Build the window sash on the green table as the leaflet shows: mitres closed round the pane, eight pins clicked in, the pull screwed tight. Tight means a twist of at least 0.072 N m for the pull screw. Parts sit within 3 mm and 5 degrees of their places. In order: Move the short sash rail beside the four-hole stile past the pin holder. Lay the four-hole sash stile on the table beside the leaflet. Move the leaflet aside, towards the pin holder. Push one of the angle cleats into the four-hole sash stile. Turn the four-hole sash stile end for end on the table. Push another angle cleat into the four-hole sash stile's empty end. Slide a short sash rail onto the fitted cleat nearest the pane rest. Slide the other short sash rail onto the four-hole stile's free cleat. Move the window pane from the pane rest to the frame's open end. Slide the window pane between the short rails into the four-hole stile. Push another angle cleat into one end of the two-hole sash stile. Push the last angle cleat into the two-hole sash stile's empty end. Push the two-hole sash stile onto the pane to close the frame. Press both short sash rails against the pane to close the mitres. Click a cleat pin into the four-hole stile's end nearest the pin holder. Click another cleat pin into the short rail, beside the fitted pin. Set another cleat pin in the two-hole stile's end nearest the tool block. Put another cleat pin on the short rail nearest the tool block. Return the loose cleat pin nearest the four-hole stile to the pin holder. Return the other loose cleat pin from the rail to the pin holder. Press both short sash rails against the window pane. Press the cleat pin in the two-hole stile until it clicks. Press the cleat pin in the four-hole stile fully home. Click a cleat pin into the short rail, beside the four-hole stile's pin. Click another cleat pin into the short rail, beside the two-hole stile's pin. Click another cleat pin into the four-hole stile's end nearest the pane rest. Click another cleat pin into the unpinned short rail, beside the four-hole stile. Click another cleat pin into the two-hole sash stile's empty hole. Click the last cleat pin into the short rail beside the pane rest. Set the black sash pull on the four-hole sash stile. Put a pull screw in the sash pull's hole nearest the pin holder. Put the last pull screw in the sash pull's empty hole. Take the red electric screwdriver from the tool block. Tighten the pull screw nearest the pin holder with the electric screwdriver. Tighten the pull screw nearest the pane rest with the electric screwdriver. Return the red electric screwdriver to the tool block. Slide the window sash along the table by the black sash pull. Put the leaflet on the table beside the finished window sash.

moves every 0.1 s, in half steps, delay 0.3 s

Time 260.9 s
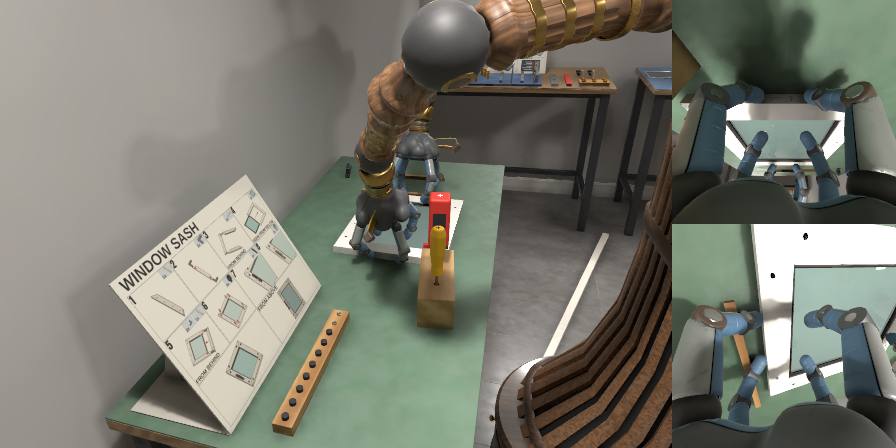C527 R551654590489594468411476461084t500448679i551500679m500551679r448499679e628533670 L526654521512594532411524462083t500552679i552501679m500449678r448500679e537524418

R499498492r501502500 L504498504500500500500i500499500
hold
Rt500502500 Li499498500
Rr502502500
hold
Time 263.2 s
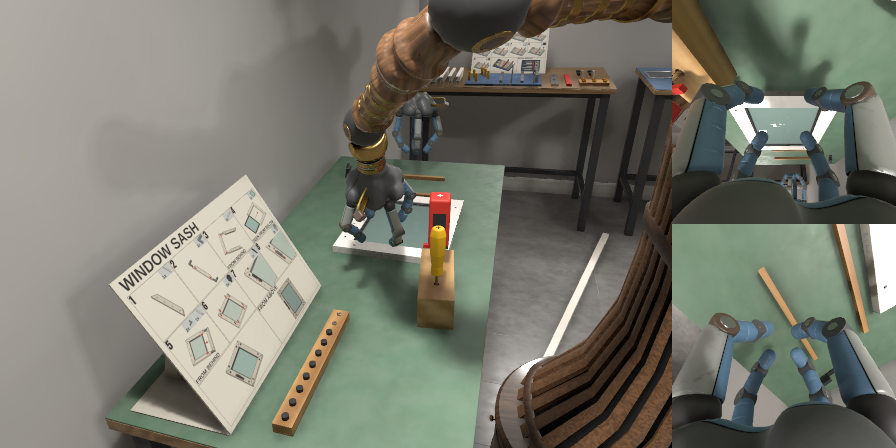C527 R560638650496599487401497511043t500466678i528500678m500529678r467500678e648511679 L521634507512594532411524462083t500552679i551500679m500449678r448500679e543510402

R514492593512526495500t500504498i494500497m500494497r507500497 L500498498
R512496569510520497500t500499501i504500502m500504502r498500502
R509492548508514498500m500506502r497500502
R505496522
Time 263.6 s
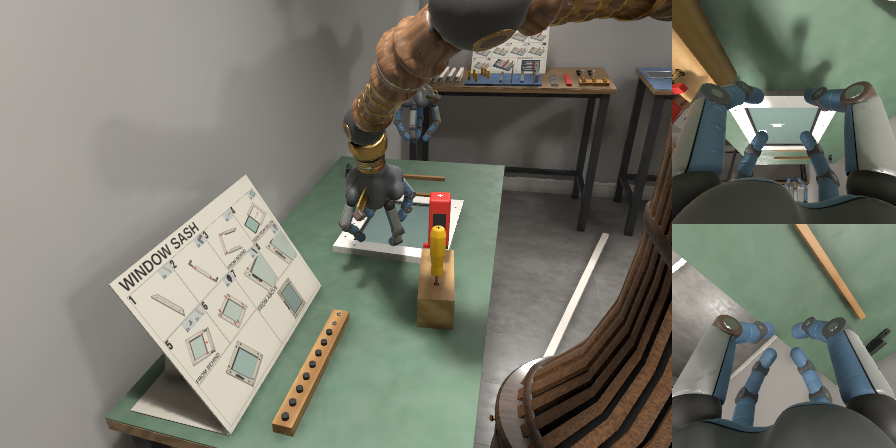C527 R564637675499600496406500533038t500469678i528500677m500527677r470500677e652507679 L521634507512594532411524462083t500552679i551500679m500449678r448500679e543510402

Ri503500501
hold
hold
hold
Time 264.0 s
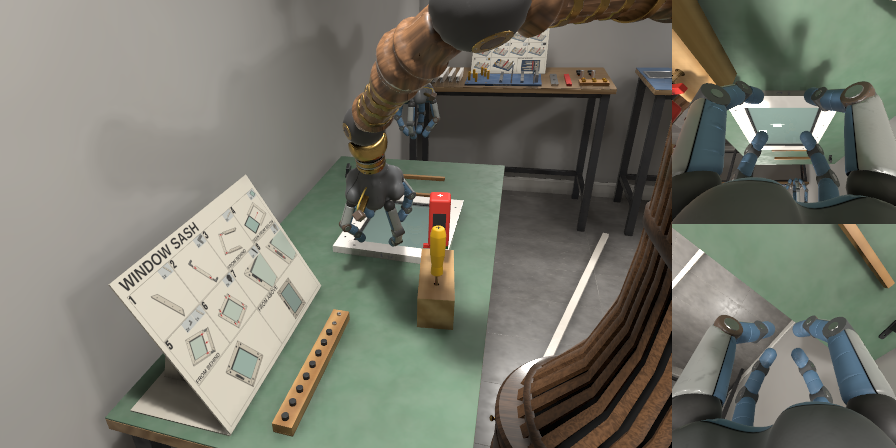C527 R565636685500600499409500541043t500468679i531500679m500531679r469500678e653508679 L521634507512594532411524462083t500552679i551500679m500449678r448500679e543510402

hold
Lt500503501i505500501m500497501r495500501
Lt500517504i521500503m500483504r479500503
Lt500538505i561500498m500462505r447500501
Lt500548500i577500486m500451500r419500483
Lt500538496i563500480m500459496r438500482
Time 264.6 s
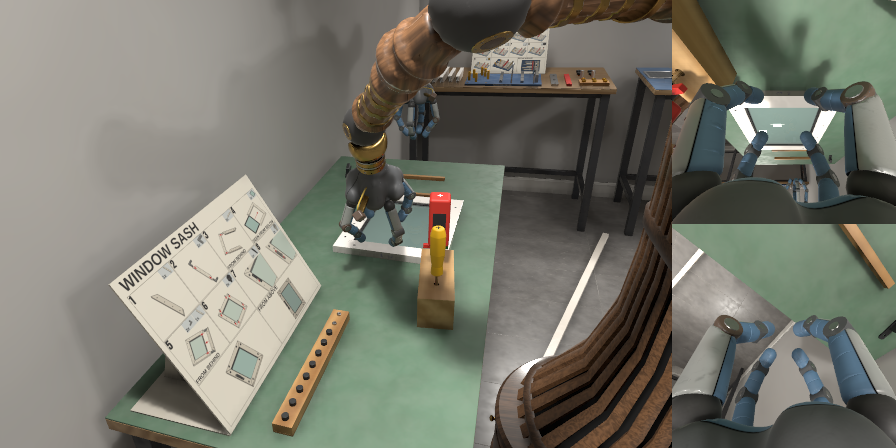C527 R565636685500600500409500541044t500468679i532500679m500531679r469500679e653507679 L521634507512594532411524462084t500552679i552500679m500448678r447500679e543510402

Lt500521495i538500479r466500484
Lt500509497i519500487r484500489
Li509500493r489500491
Lt500501500i504500497
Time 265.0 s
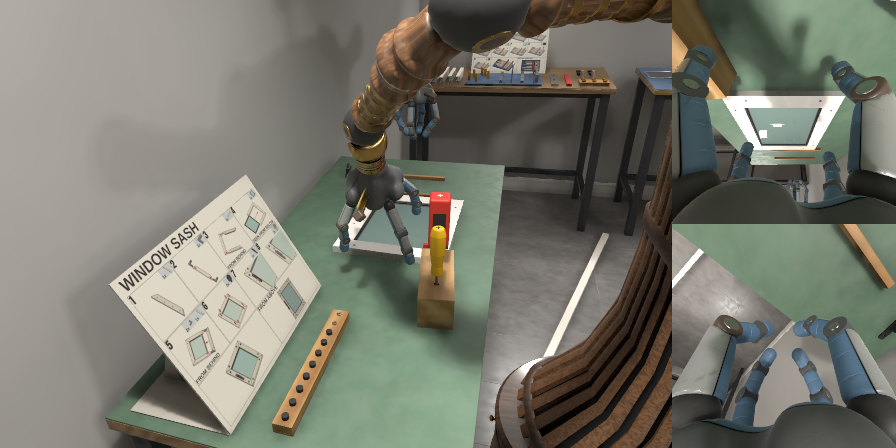C527 R565636684500600500409500541044t500468679i532500679m500531679r469500679e653507679 L521634507512594532411524462182t500601682i627500671m500400682r372500671e543510402

hold
L499488492t500491500m500505500
L495470480t500487500m500511500
L488448465m500511500
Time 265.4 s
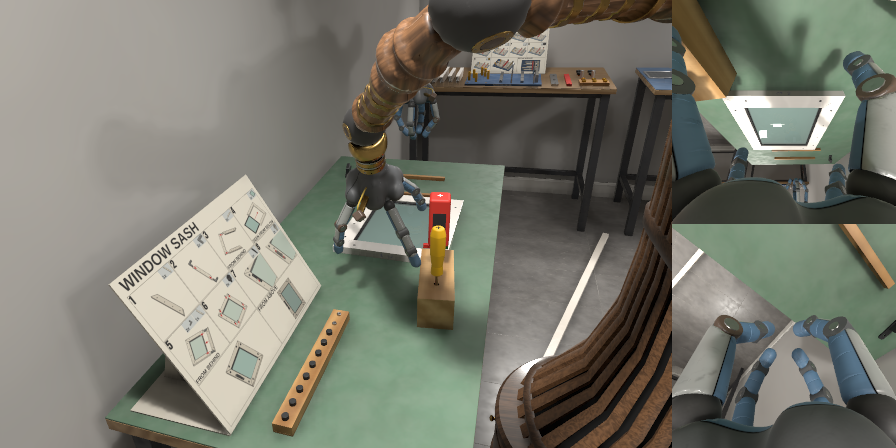C527 R565636684500600500409500541044t500468679i532500679m500531679r469500679e653507679 L521634507512594532411524462195t500610679i646500658m500391679r357500661e543510402

L481426453t500492500m500511500e524456462
L476412443500496498500t500495500m500511500e529448458
L472408434498490496500t500495500m500511500e535450454
L467416424494476492500t500495500m500511500e534450462
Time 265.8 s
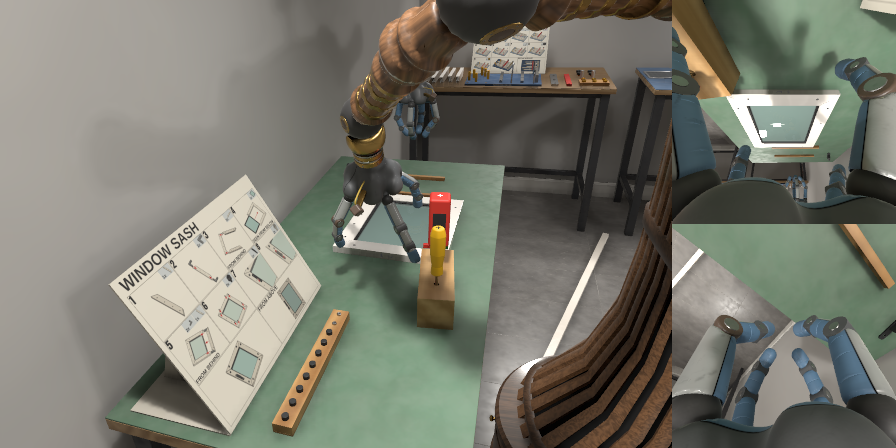C527 R565636685500600500409500541044t500468679i532500679m500531679r469500679e653507679 L519627503511594532411524462177t500598679i646500657m500401679r357500660e546507397

L465430416489458487500t500493500m500511500e532446470
L463450414487444483500t500492500m500511500e525450482
L465476418485432483500t500492500m500511500e516458495
L469498428485428483500t500492500m500511500e506466506
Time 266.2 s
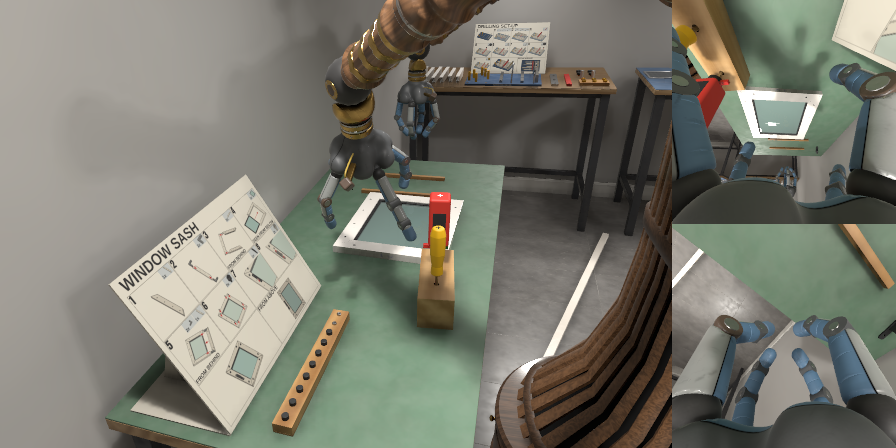C527 R565636684500600500409500541044t500468679i532500679m500531679r469500679e653507679 L513608489510595531416525452157t500591679i646500658m500414679r357500660e554493387

L472512438485426483500t500492500m500511500e502500498
L476524443483426485500t500492500m500512500e496512500
L479538447483426487500t500492500m500512500e492524501
L481544455485426489500t500492500m500512500e488524505
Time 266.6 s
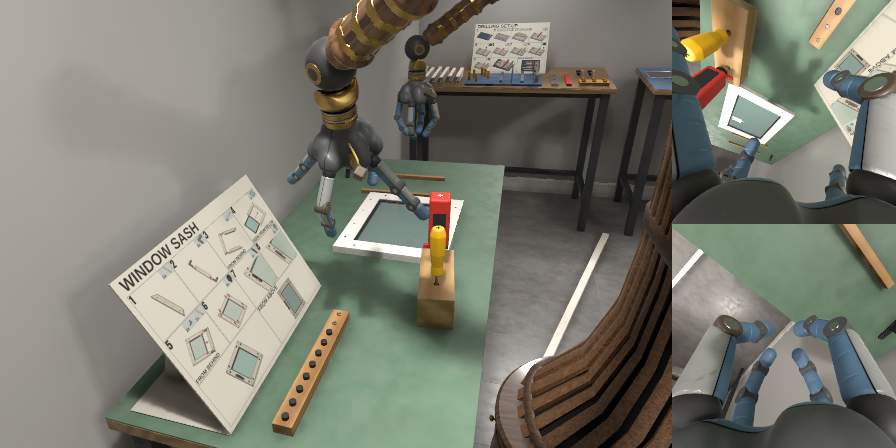C527 R565636684500600500409500541044t500468679i532500679m500531679r469500679e653507679 L505602471509596525453526416134t500581679i646500658m500427679r357500660e559482384

L485552459485426491500t500489500m500513500e483518515
L486558463486426493500t500488499m500513499e483532511
L486562467486424495500t500488500m500513494
L488566469488424495500t500488500m500513489e481546511
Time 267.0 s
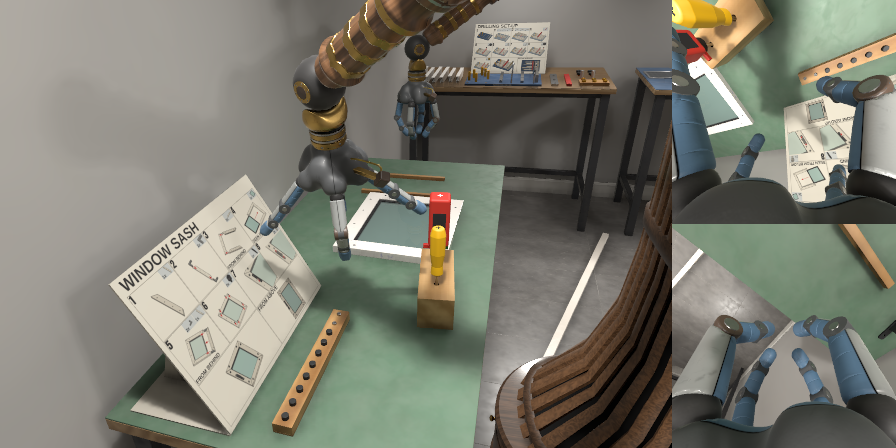C527 R565636684500600500409500541044t500468679i532500679m500531679r469500679e653507679 L499610460507598519510518402110t500571679i646500658m500441679r357500660e558486383

L488568471488424497500t500488500m500511487e483552509
L490570471488424497500t500487496m500512489e484560507
L490570471488424499500t500487491m500511494e492572499
L490568471488426501500t500490490m500511498e496578496
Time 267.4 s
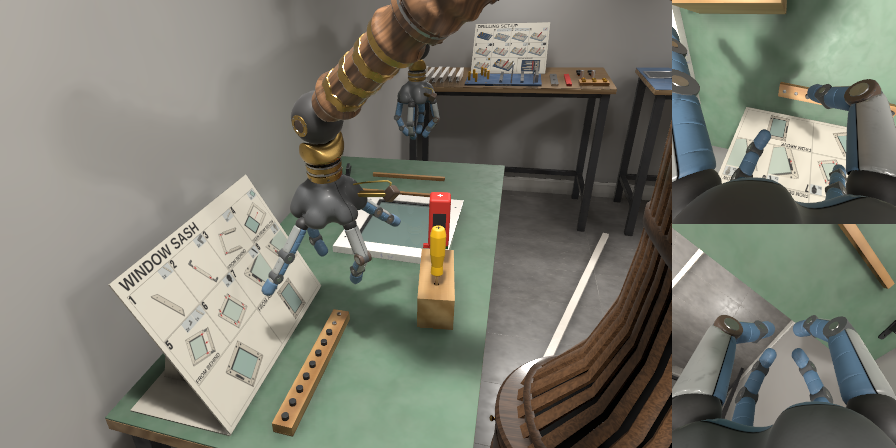C527 R565636684500600500409500541044t500468679i532500679m500531679r469500679e653507679 L495624452504599511564506424078t500556679i646500658m500459673r357500660e555493385

L492560472490434503500t500490488m500506499e494564502
Re492502499 L493548478492446502500t500489492m500506500e498554502
L495536484494460502500t500491496m500505500e502546500
L497520490496476502500t500494499m500504500
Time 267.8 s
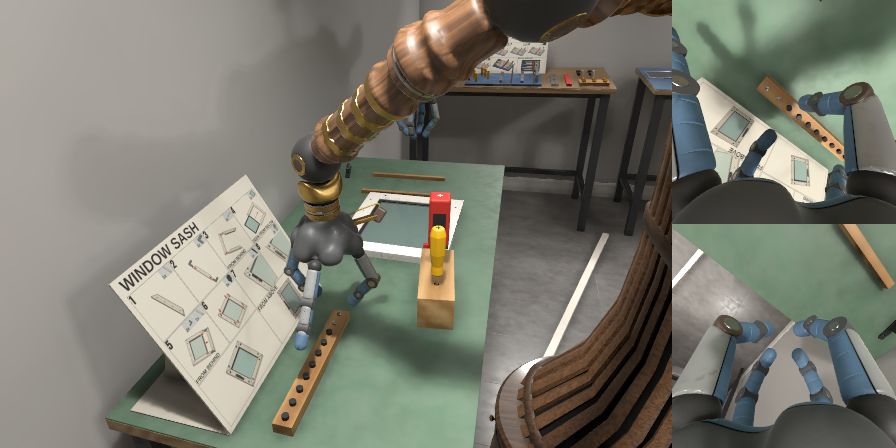C527 R565636684500600500409500541044t500468679i532500679m500531679r469500679e653507679 L493640446502600504596499472047t500539671i646500658m500472663r357500660e554508385

Lt500496500
L504502500t500496500
L504498500500500502500t500495500
Lt500498499m500502499
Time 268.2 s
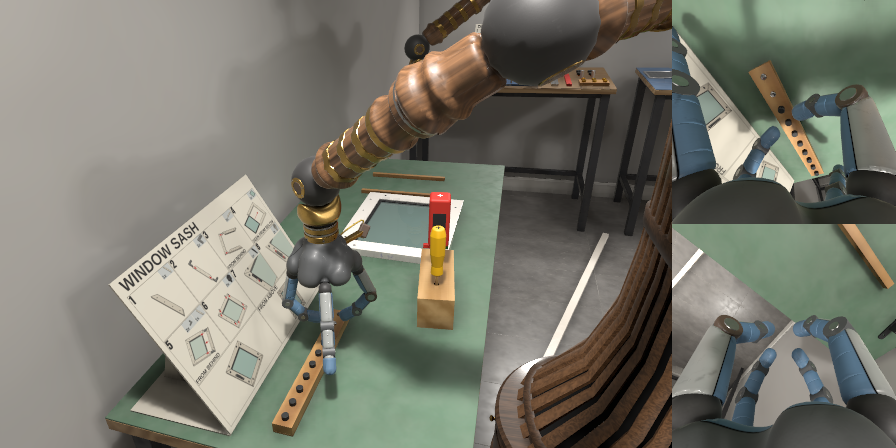C527 R565636684500600500409500541044t500468679i532500679m500531679r469500679e652506679 L491648442501600500600499504030t500528663i646500658m500478663r357500660e554516384

Lt500496497i497500502m500506496r500501500
Lt500498500i500501500m501500500r497500497
L500508500i501500499m500498501
L498524502
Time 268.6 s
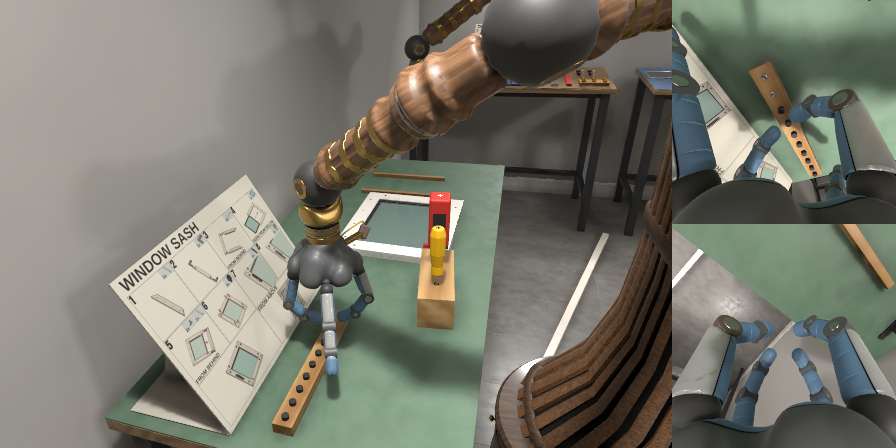C527 R565636684500600500409500541044t500468679i532500679m500531679r469500679e652507679 L491649442500600500600500505024t500523663i646500658m500479663r357500660e554516384

L498534502r496500496
L498532502
L500524500
L502520500500502500500
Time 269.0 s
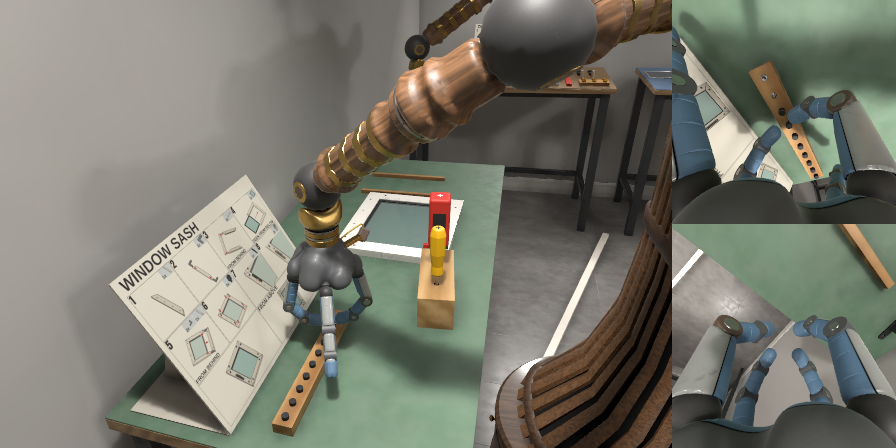C527 R565636684500600500409500541044t500468679i532500679m500531679r469500679e652507679 L491651442500600500600500505021t500521663i646500658m500480662r357500660e553519385

L502512498
L502506498
Le495504508
hold
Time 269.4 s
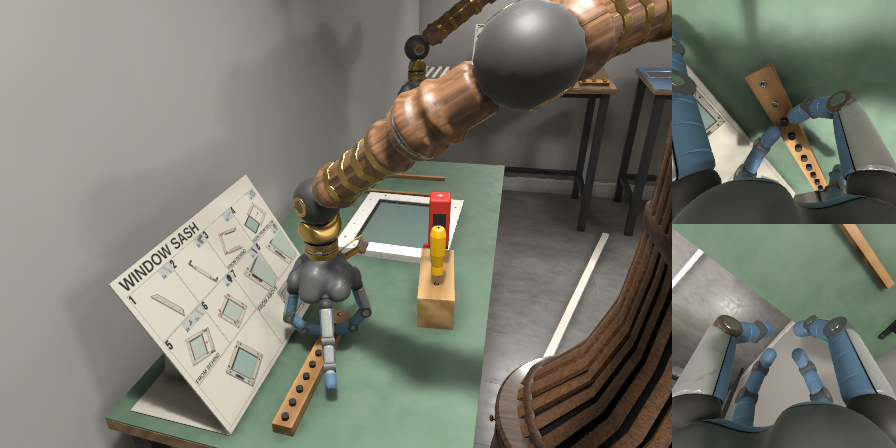C527 R565636684500600500409500541044t500468679i532500679m500531679r469500679e652507679 L490657443500600500600500504021t500520662i646500658m500480662r357500660e553524387

hold
Lt500496501m500504501r497500497
hold
Lt500496501m500504501
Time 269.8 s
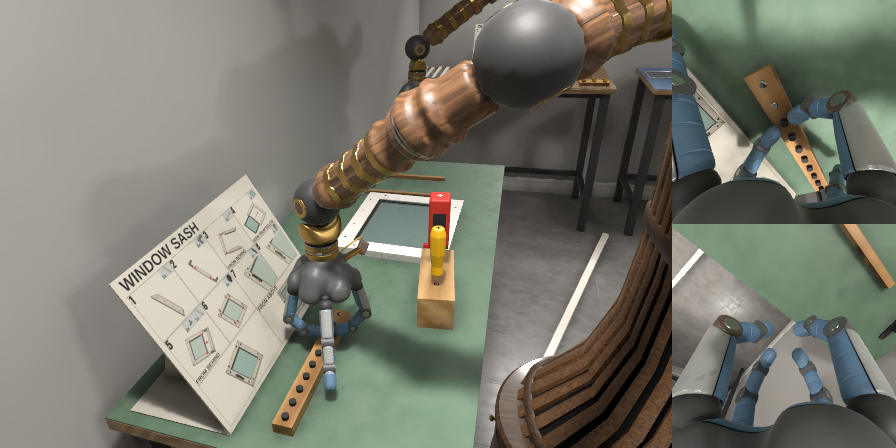C527 R565636684500600500409500541044t500468679i532500679m500531679r469500679e652507679 L490657443500600500600500504021t500520662i646500658m500480662r357500660e552523387

L504506500t500496501m500504501
Lt500496501m500504501
Lt500502501m500504501
Lt500501500m500500499
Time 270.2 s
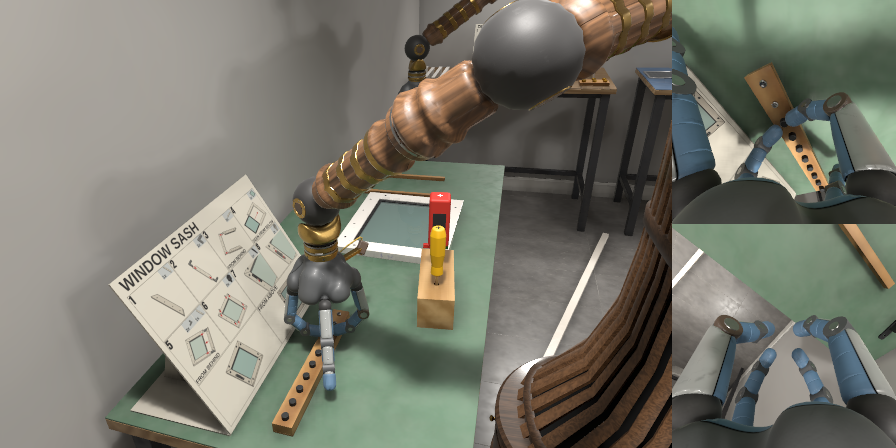C527 R565636684500600500409500541044t500468679i532500679m500531679r469500679e652507679 L490657443500600500600500504013t500516662i646500658m500484662r358500661e552523387

Lt500498498i496500504m500503497r499500499
L504502500i493500506r503500503
L504494500i493500506r506500505
L502484500i492500506r506500505
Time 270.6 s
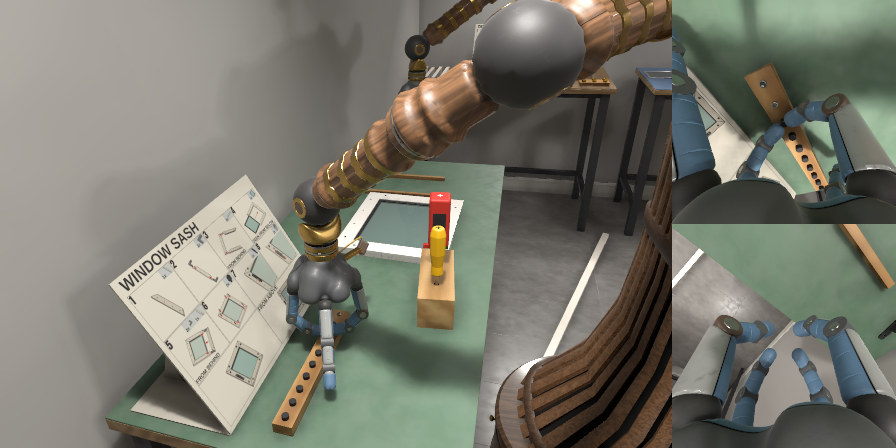C527 R565636684500600500409500541044t500468679i532500679m500531679r469500679e652507679 L490657443500600500600500504008t500515662i646500658m500487662r358500661e552523387

L502474498i492500506r506500504
L502460504t500499500i492500505m500501500r503500502
L503446516e496464502
L507446540i497500502r501500501e485466517
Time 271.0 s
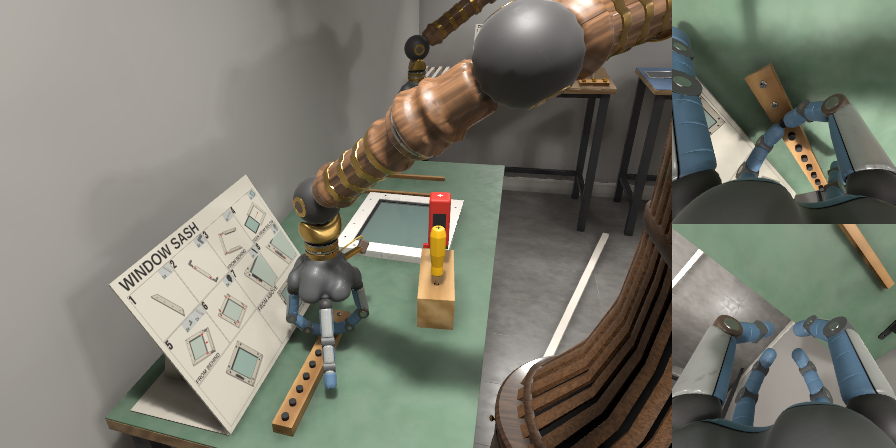C527 R565636684500600500409500541044t500468679i532500679m500531679r469500679e652507679 L490656443500600500600500504008t500514662i638500664m500486661r363500665e553523387

L508454570m500502499r501500500e474476536
L512464591r500500499e467484550
L510470600t500498499m500503498r499500499e465490554
L512478599i498500501r503500502e467500556
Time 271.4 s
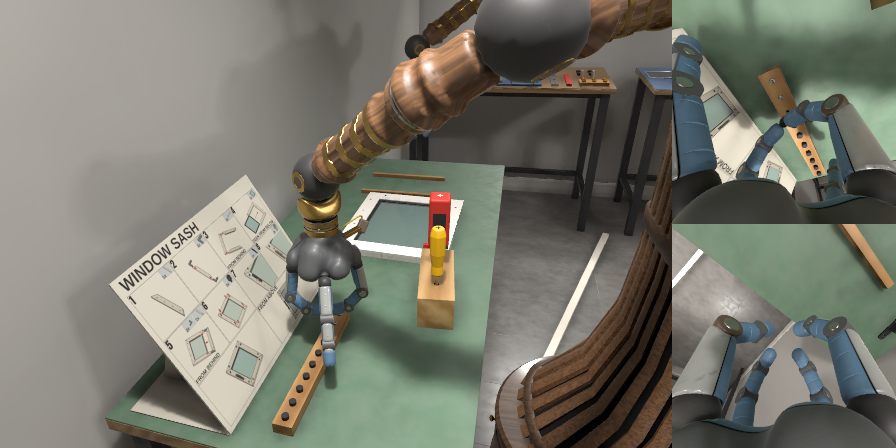C527 R565636684500600500409500541044t500468679i532500679m500531679r469500679e652507679 L491646447500600500600500504008t500514662i631500669m500486662r366500668e552515387

L514478599m500504498r506500504e468502560
L512480599t500497498i496500502m500504497e466500568
L514492599i495500503r506500503e467510574
L512494599502500500500i494500503r505500503e469514576
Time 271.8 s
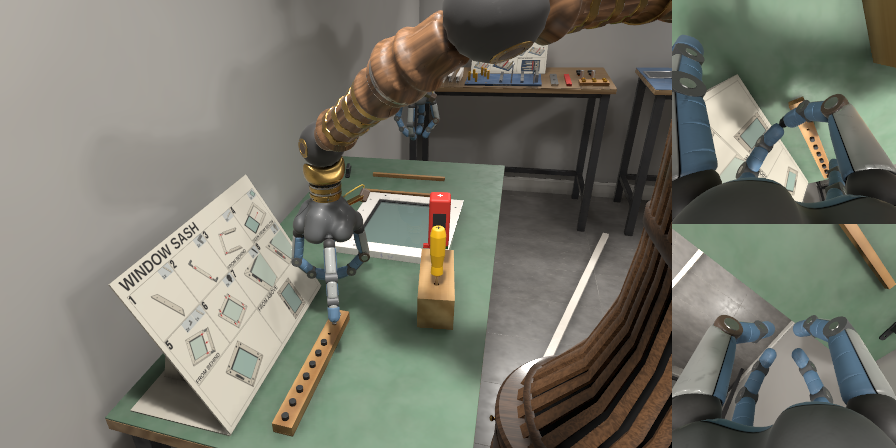C527 R565637684500600500409500541044t500468679i532500679m500531679r469500679e652507679 L493640469500600500600500504008t500513662i630500670m500486662r367500668e545512397

L510498600r505500503e473518576
L512504599e475524580
L512508599i499500501e477522586
L514514599e481530585
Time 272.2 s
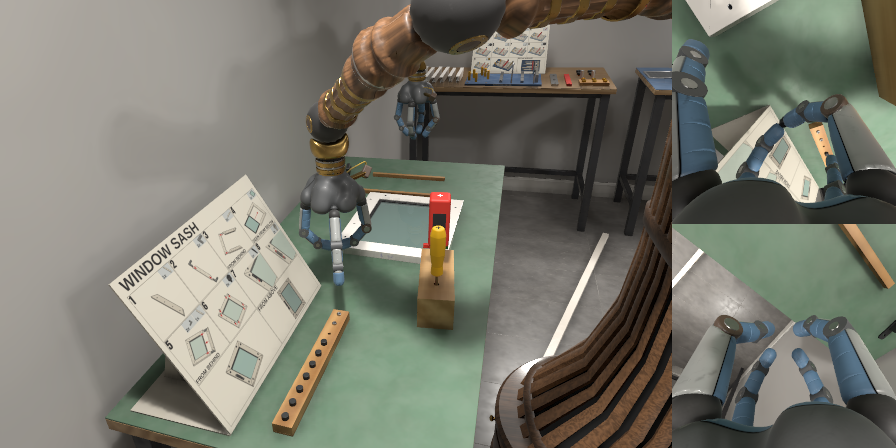C527 R565636685500600500409500541044t500468679i532500679m500531679r469500679e652507679 L495637491500600500600500504007t500513662i624500673m500486662r375500672e538512413

L514518597e485536587
L514522595e490538589
L510524594e494534593
L511530575e499536578
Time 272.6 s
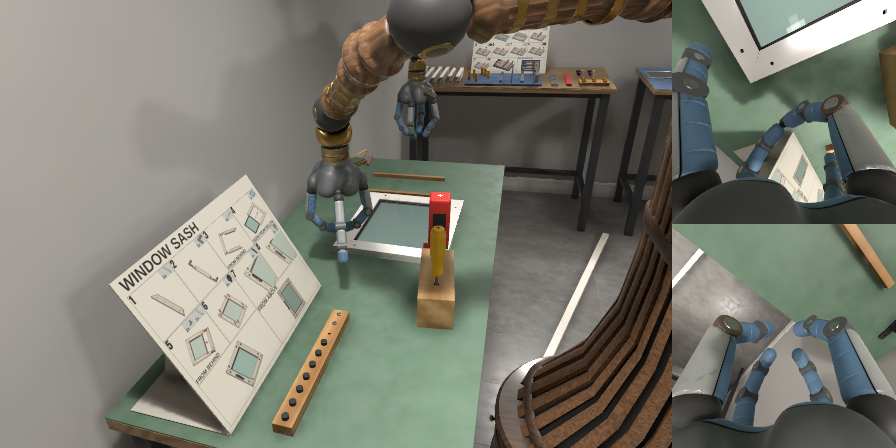C527 R565636685500600500409500541044t500468679i532500679m500531679r469500679e652507679 L498639514501600500600499504007t500513662i622500674m500486662r378500674e534516430

L507530550e502532558
L505524524
Lt500498499m500503498
Li501500499m500503499r499500499
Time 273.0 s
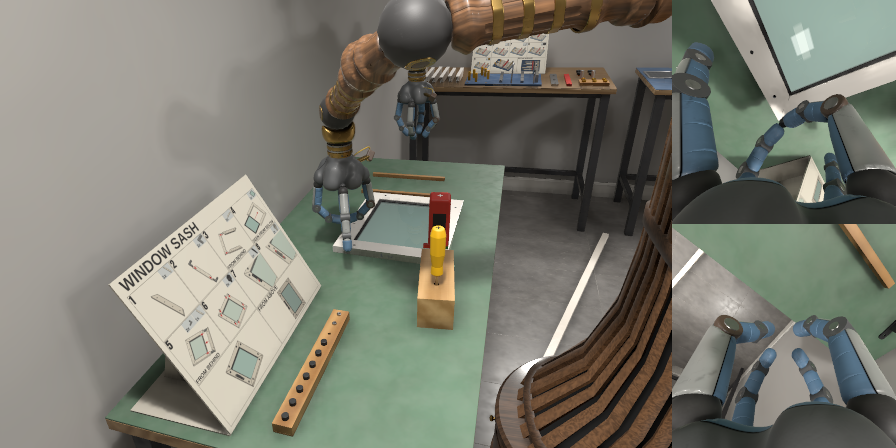C527 R565636685500600500409500541044t500468679i532500679m500531679r469500679e652506679 L500645535501600500600499504007t500513662i622500674m500486662r378500674e532523449

L502498496t500499499i505500497m500502499r495500497
Li507500496r493500496
Li507500496r493500496
Li505500497
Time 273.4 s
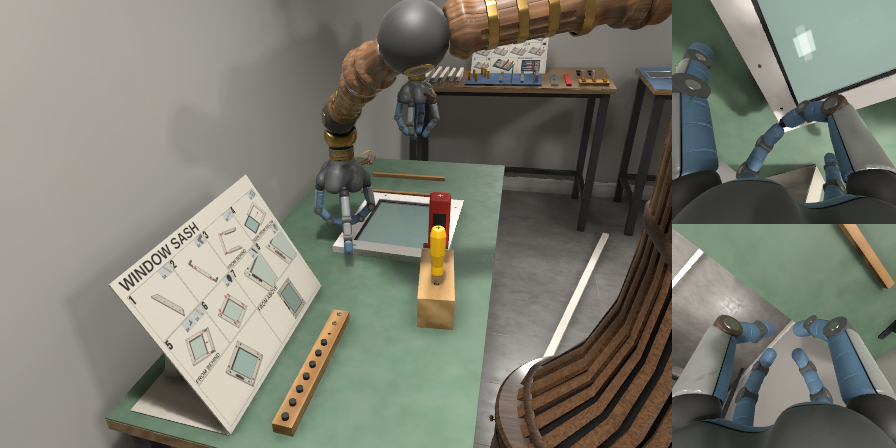C527 R565636684500600500409500541044t500468679i532500679m500531679r469500679e652506679 L500648538500600500600500504007t500513662i622500674m500486662r378500674e532526452

L502506500
L500520502m500503498r498500499
L498526502
L498522502
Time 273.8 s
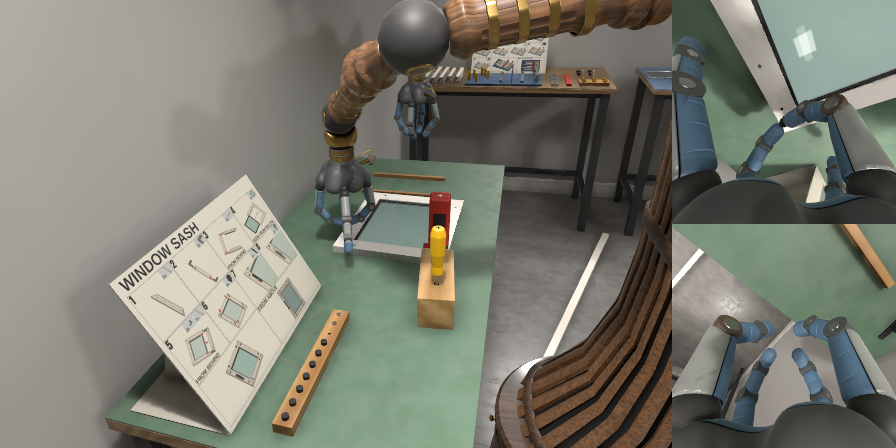C527 R565636685500600500409500541044t500468679i532500679m500531679r469500679e652506679 L500648538500600500600500504008t500513662i629500670m500486663r371500670e532526452

L500514500
L500508496
L500502496
L500502496
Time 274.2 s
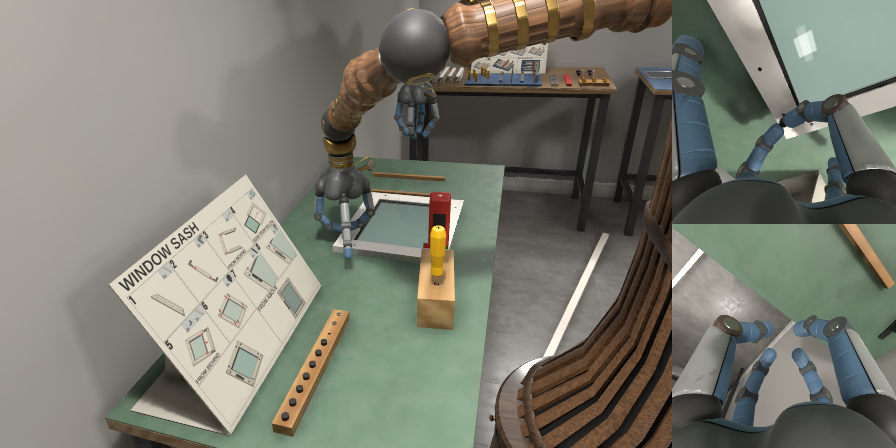C527 R565636684500600500409500541044t500468679i532500679m500531679r469500679e652506679 L500653539501600500600499504008t500513662i630500669m500486662r369500669e533530454

L500502496
hold
L502500498
L504502498
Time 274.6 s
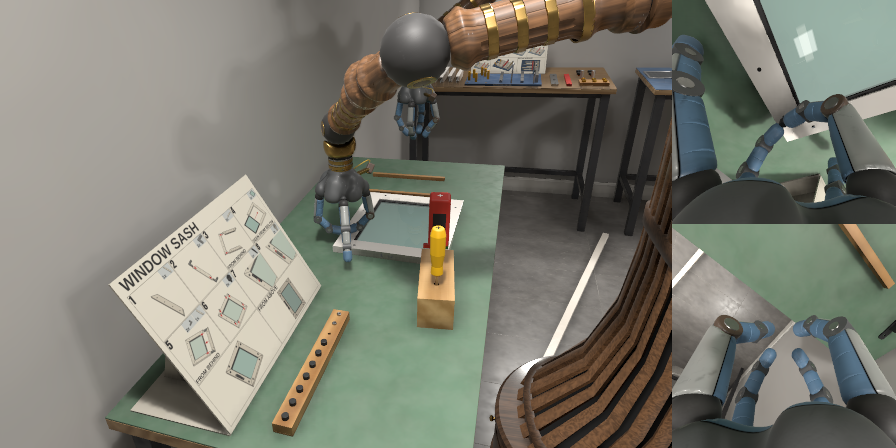C527 R565636684500600500409500541044t500468679i532500679m500531679r469500679e652506679 L499655539500600500600500504008t500513662i630500669m500486662r369500669e533531454

hold
L504502500
hold
L502502498
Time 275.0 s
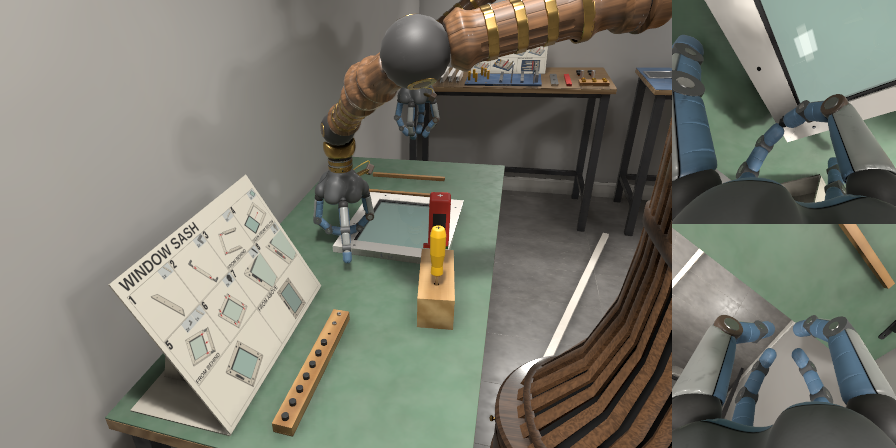C527 R565636684500600500409500541044t500468679i532500679m500531679r469500679e652506679 L499655539500600500600500504007t500513662i630500669m500486662r369500669e533532454

Lr501500500
Lt500498499i498500501m500503498r502500501
Li496500502m500504498r504500502
Li494500503r506500503
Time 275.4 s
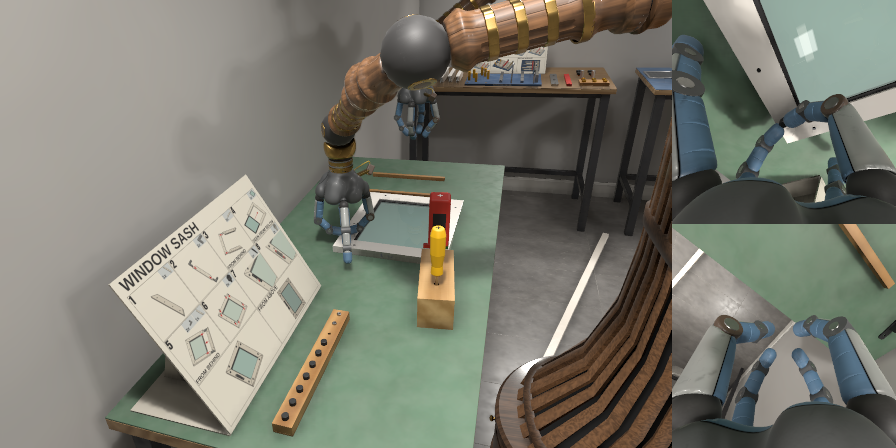C527 R565636684500600500409500541044t500468679i532500679m500531679r469500679e652506679 L499656539500600500600500504007t500513662i630500669m500487662r369500669e533532454

Li495500503r506500504
Lt500499499i499500501m500502499r501500501
Lt500500499i503500498m500499500r496500498
Lt500501500
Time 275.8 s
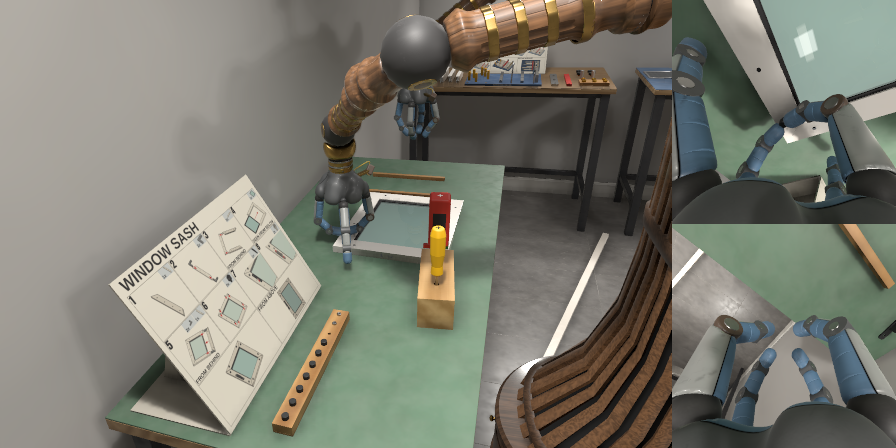C527 R565636684500600500409500541044t500468679i532500679m500531679r469500679e652506679 L499656539500600500600500504007t500513662i626500671m500487661r373500671e533532454

Lt500502500m500498500
Lt500503500m500498500
Lt500503500m500497500
Lt500503500m500497500
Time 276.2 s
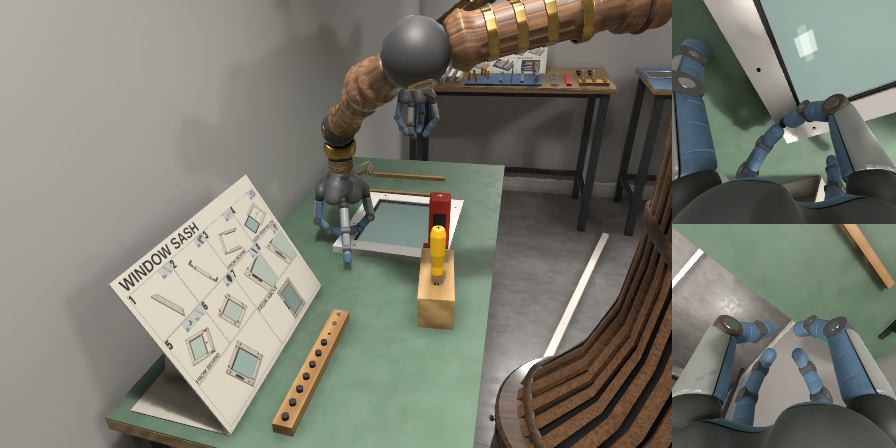C527 R565636684500600500409500541044t500468679i532500679m500531679r469500679e652506679 L499656539500600500600500504008t500514661i627500671m500486661r372500671e533532454

Lt500503501i508500496m500497501r493500495
L502490498i510500493r488500491
L502474498i513500491m500498501r487500490e497484508
L500472498i510500492r490500492e497482508
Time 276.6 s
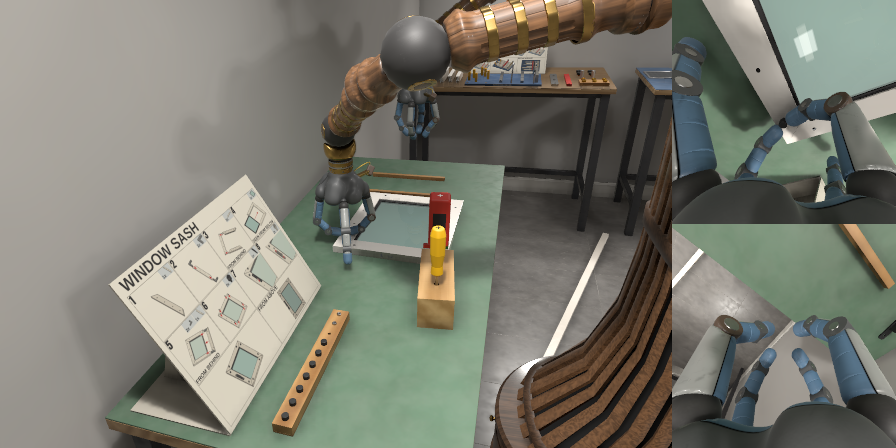C527 R565636684500600500409500541044t500468679i532500679m500531679r469500679e652506679 L500656539500600500600500504015t500517662i628500670m500483661r371500670e533532454

L500484498i508500494m500499501r493500495e500498504
R502498498
Li502500498
hold
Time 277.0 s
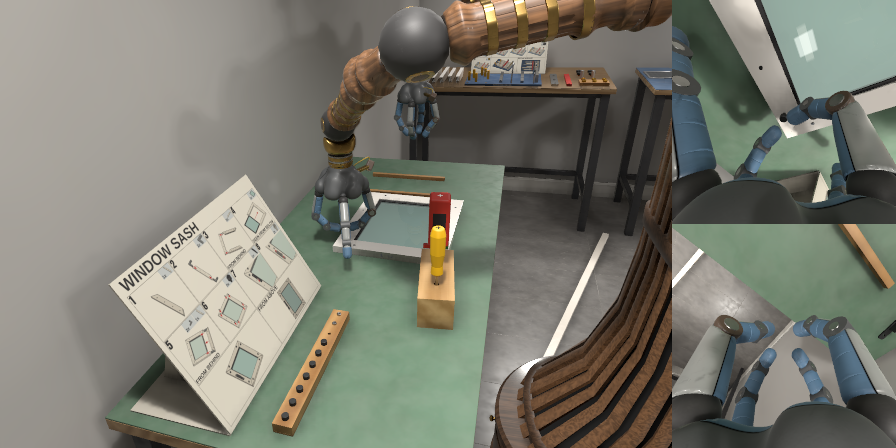C527 R565636684500600500409500541044t500468679i532500679m500531679r469500679e652506679 L499652539500600500600500504019t500519662i643500661m500481662r358500661e533528454

L494500498
L480502497i501500499
L478506495498500500500
L486514497r500500499
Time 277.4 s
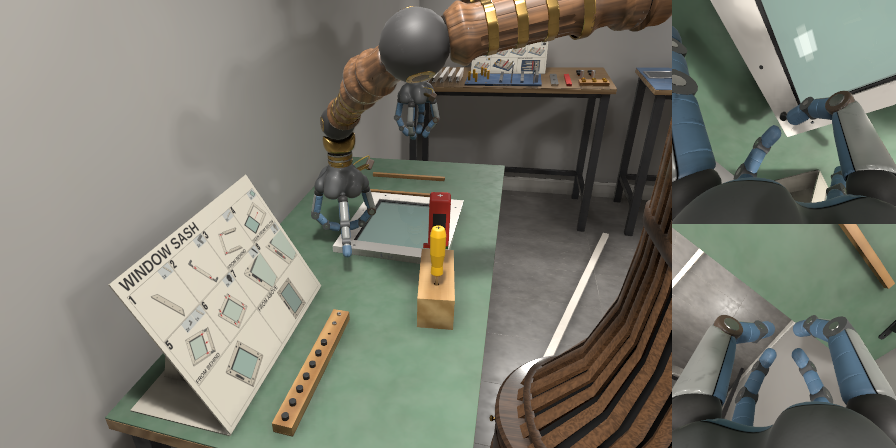C527 R565636685500600500409500541044t500468679i532500679m500531679r469500679e652506679 L499652539500600500600500504019t500519662i645500658m500480663r354500658e533529454

L494516498
L500514496t500501501r499500499
L504516496t500502502r497500497
L504518496t500504504r497500497
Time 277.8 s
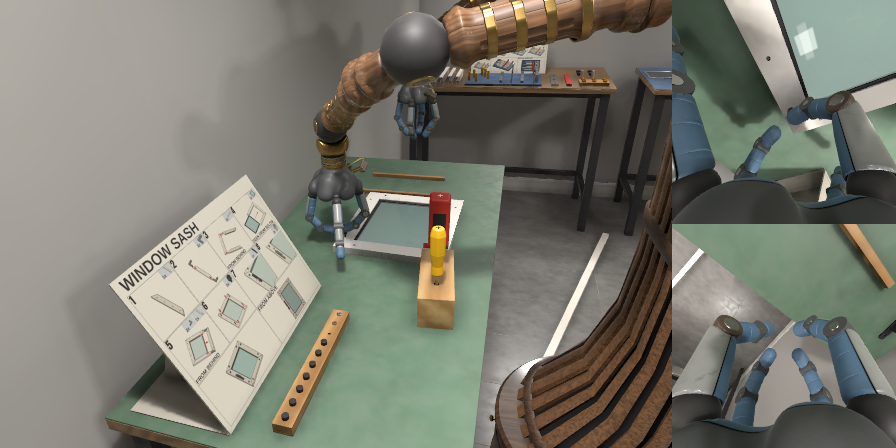C527 R565636685500600500409500541044t500468679i532500679m500531679r469500679e652506679 L495654539501600499600499504019t500519662i646500657m500480663r355500658e533531456

L504522496t500505506r495500496
L504526496t500507508
L502526494t500508510r495500496
L502524494t500510511
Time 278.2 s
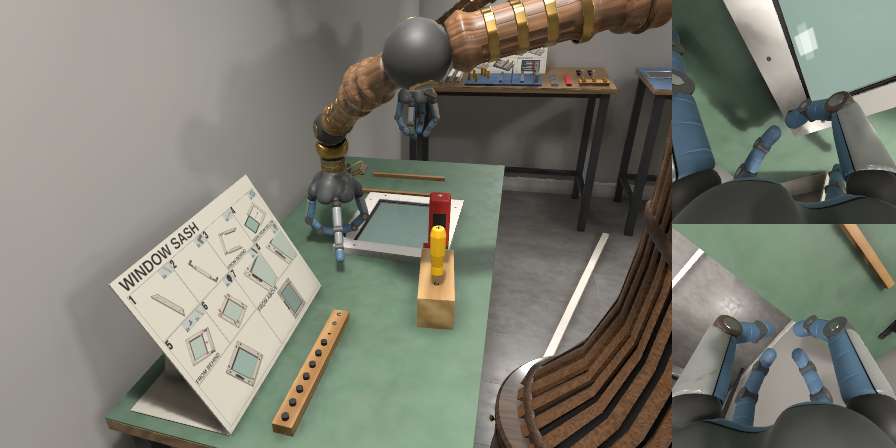C527 R566636684500600500409500541044t500468679i532500679m500531679r469500679e652506679 L495655539501600500600499504016t500516657i646500657m500480663r358500661e534533457

Lt500511513
Lt500513514
Lt500514515
L500520494t500516516e502506508
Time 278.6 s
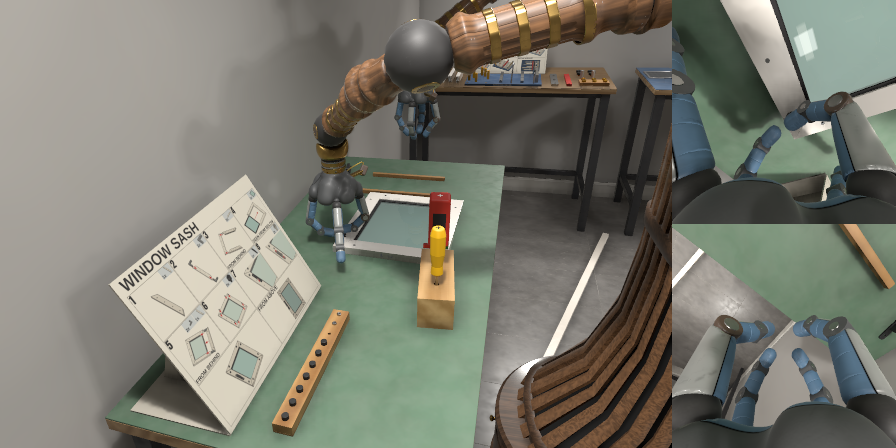C527 R566636684500600500409500541044t500468679i532500679m500531679r469500679e652507679 L496656539501600500600499504014t500514655i646500657m500480663r355500658e534534457

L500512494t500517517e501500508
Lt500517517
L504516496t500514512
L506522496
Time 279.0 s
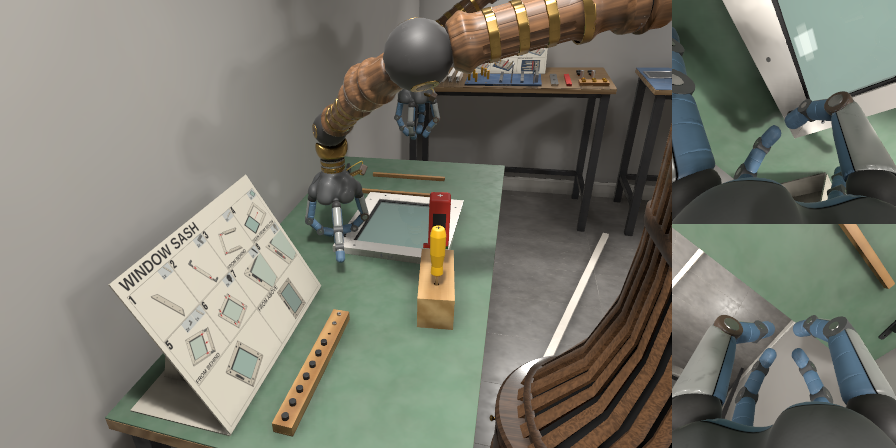C527 R565636684500600500409500541044t500468679i532500679m500531679r469500679e652507679 L495655539501600500600499504018t500518660i646500657m500480663r354500657e534533457

L508528496t500513511
L508532496t500513511
Lt500513511
hold
